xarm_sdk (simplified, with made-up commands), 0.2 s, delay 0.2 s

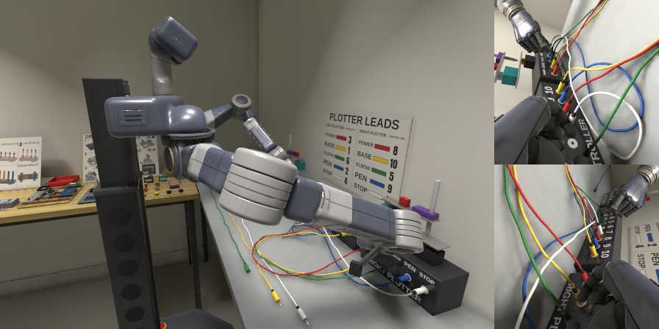R 530 -393 65, 56 1 -83, 0 100 2, 12, tips 17 28 107, 17 66 108, 6 44 73, -10 41 62, -22 40 57. L 531 -48 67, 50 -5 -86, 2 100 -4, 12, tips 18 -28 107, 18 -66 108, 6 -44 74, -10 -41 64, -21 -39 58. Base. Camera 40 -814 486, 29 92 -27, 95 -30 -1
right.set_servo_cartesian([530.2, -392.7, 65.4, 178.9, 33.8, 179.3])
right.set_gripper_position(109)
right.move_thumb(17.0, 27.7, 106.7)
right.move_index(17.3, 66.4, 107.9)
right.move_middle(6.2, 43.5, 73.3)
right.move_ring(-9.7, 40.7, 62.5)
right.move_little(-22.0, 40.0, 57.2)
left.set_servo_cartesian([531.4, -47.7, 66.6, -177.3, 30.2, -180.0])
left.set_gripper_position(104)
left.move_thumb(17.6, -28.2, 107.2)
left.move_index(17.5, -66.3, 107.6)
left.move_middle(6.5, -43.8, 74.1)
left.move_ring(-10.1, -41.0, 64.0)
left.move_little(-21.5, -39.3, 58.2)
base.move(0.0, 0.0, 0.0)

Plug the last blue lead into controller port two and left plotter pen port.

right.set_servo_cartesian([494.4, -364.6, 92.6, 177.1, 34.1, 176.6])
right.set_gripper_position(93)
right.move_thumb(17.2, 28.6, 106.4)
right.move_index(17.3, 64.8, 107.9)
right.move_middle(6.0, 43.6, 74.1)
right.move_ring(-9.7, 40.7, 65.5)
right.move_little(-21.1, 39.5, 59.2)
left.set_servo_cartesian([491.0, 0.2, 94.7, -179.4, 30.7, -177.0])
left.set_gripper_position(91)
left.move_thumb(17.8, -28.7, 106.6)
left.move_index(17.3, -65.3, 107.4)
left.move_middle(6.5, -43.8, 74.2)
left.move_ring(-10.1, -40.0, 65.8)
left.move_little(-21.3, -39.3, 59.1)
base.move(-0.9, 0.0, 0.0)
